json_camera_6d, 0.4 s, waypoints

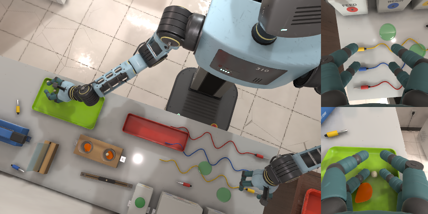R -476 -78 1136, -87 -14 48, 26 -95 19, 17, tips 19 -17 131, 19 17 131, -19 17 131, -19 -17 131. L 335 297 954, -17 52 84, -91 -40 7, 53, tips 18 35 131, 19 -34 131, -19 -34 131, -19 35 131. Base. Camera 1136, 1 -20 -98
{"right": {"position": [-0.476, -0.078, 1.136], "rotation": [-0.427, -0.292, -0.856, 0.262, -0.946, 0.192], "gripper": 0.017, "thumb": [0.019, -0.017, 0.131], "index": [0.019, 0.017, 0.131], "middle": [-0.019, 0.017, 0.131], "ring": [-0.019, -0.017, 0.131]}, "left": {"position": [0.335, 0.297, 0.954], "rotation": [-0.372, 0.756, -0.539, -0.913, -0.403, 0.066], "gripper": 0.053, "thumb": [0.018, 0.035, 0.131], "index": [0.019, -0.034, 0.131], "middle": [-0.019, -0.034, 0.131], "ring": [-0.019, 0.035, 0.131]}, "base": [0.000, 0.000, 0.000]}

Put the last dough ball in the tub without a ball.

{"right": {"position": [-0.475, -0.078, 1.138], "rotation": [-0.428, -0.299, -0.853, 0.262, -0.944, 0.200], "gripper": 0.000, "thumb": [0.019, -0.008, 0.131], "index": [0.019, 0.007, 0.131], "middle": [-0.019, 0.010, 0.131], "ring": [-0.019, -0.010, 0.131]}, "left": {"position": [0.335, 0.297, 0.954], "rotation": [-0.372, 0.756, -0.539, -0.913, -0.403, 0.065], "gripper": 0.053, "thumb": [0.018, 0.035, 0.131], "index": [0.019, -0.035, 0.131], "middle": [-0.019, -0.034, 0.131], "ring": [-0.019, 0.035, 0.131]}, "base": [0.000, 0.000, 0.000]}
